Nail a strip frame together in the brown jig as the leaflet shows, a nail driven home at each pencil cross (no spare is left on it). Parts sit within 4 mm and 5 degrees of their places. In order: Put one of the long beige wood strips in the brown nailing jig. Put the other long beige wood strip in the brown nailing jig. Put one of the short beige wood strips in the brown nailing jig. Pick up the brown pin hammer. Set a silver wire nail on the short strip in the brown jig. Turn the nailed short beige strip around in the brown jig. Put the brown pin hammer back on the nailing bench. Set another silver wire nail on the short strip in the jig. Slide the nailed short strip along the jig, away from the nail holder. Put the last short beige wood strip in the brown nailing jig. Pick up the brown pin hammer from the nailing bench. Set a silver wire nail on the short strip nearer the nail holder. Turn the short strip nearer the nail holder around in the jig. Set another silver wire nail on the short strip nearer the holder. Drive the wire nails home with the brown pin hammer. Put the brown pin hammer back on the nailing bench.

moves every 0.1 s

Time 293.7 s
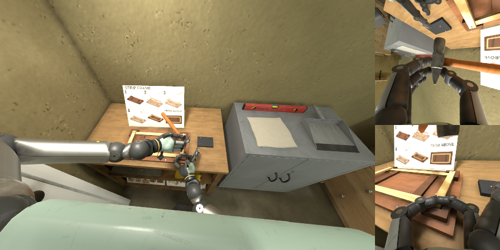C552 R496676332469518593595501532000t500491628i523604628m500505630r477606626e575635224 L499635335570547553436509577014t500513644i523481646m500482645r477469647e377572284 E505552

L502495501501505501500
L502496500
hold
hold
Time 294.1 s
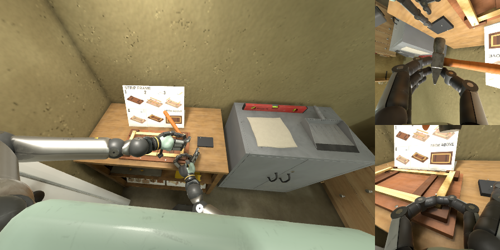C552 R496676332469518593595501532000t500491628i523604628m500505630r477606626e575635224 L499634336572548550440508580014t500513644i523481646m500482645r477469647e377571284 E505552

hold
L486558490
L473605482e512543491
L489539489
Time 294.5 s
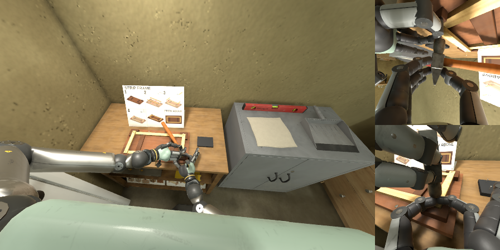C552 R496676332469518593595500532000t500491628i523604628m500505630r477606626e576635224 L494657333573546551440508579014t500513644i523481646m500482645r477469647e379580282 E505552

L516435509
L521427511
L511464503
hold
